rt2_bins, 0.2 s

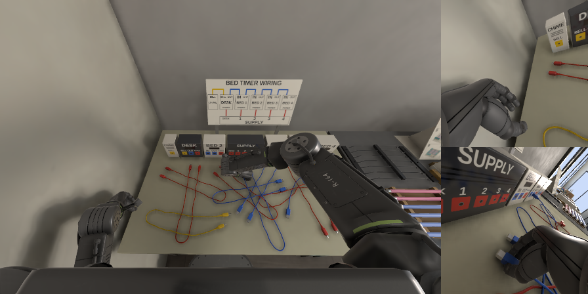R 513 -118 14, 13 3 -99, 26 -97 1, 10, tips 13 27 104, 17 51 105, 3 50 105, -11 45 102, -24 46 92. L 322 342 122, 9 -10 -99, -76 -64 0, 26, tips 12 -20 104, 18 -59 105, 3 -59 105, -10 -60 102, -23 -61 92. Base. Head 0 50. Camera 129 1 706, 64 0 -77, 0 -100 0

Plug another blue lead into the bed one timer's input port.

0 128 128 128 128 128 128 255 128 127 128 128 127 128 128 127 128 129 127 128 128 128 128 128 128 128 128 128 128 169 128 128 128 128 128 128 128 128 128 128 128 128 128 128 128 128 128 128 128 128
